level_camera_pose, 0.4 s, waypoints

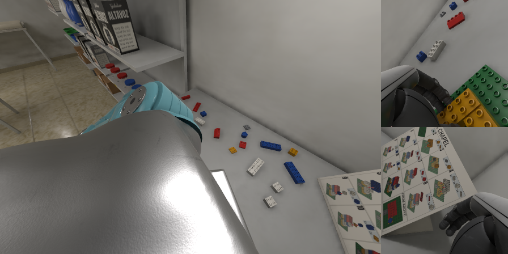R 449 346 -289, 0 100 0, 88 0 48, 51, tips 15 14 124, 21 80 125, 4 79 125. L -166 553 515, 1 100 1, -95 1 -32, 25, tips 15 -27 124, 24 -67 125, 6 -67 124. Base. Head 78 49. Camera 584, 0 75 66, 100 0 0
R612587178500600500588500548051t500500500i500500500m500500500 L459638379501600501405501468025t500500500i500500500m500500500 B500500500 E500500

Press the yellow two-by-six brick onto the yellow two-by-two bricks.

R612586178500600500588500548051t500499500 L459638379501600501405501467030t500503500i500497500m500498500
